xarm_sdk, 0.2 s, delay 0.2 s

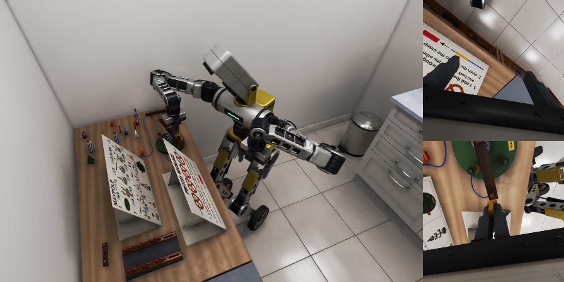R 296 -230 187, 1 0 -100, -98 22 -1, 5. L 299 260 315, 0 0 -100, 0 100 0, 110. Base. Camera 891 604 1147, -50 -48 -72, -69 72 -1
right.set_servo_cartesian([296.0, -230.2, 186.5, -179.6, 0.0, -102.6])
right.set_gripper_position(40)
left.set_servo_cartesian([299.2, 260.0, 314.9, -179.9, 0.1, -179.9])
left.set_gripper_position(850)
base.move(0.0, 0.0, 0.0)

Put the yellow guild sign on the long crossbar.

right.set_servo_cartesian([295.6, -235.5, 179.7, -180.2, 0.2, -102.1])
right.set_gripper_position(0)
left.set_servo_cartesian([299.3, 260.0, 314.3, -180.0, 0.0, -179.9])
